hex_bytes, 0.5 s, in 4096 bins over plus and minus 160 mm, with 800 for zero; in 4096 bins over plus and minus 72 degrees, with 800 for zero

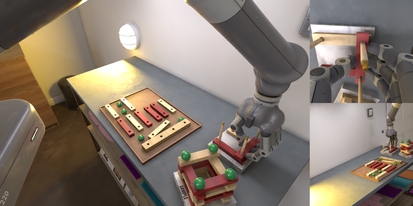R 275 467 372, 1 100 -2, 60 -2 -80, 17, tips 0 -21 176, 30 19 178, 0 19 178, -30 19 178. Base. Camera 531, -4 60 80, 100 6 0

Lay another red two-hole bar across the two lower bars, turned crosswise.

7FA814807800800800FBC800800800800800800800800800800800800800800800
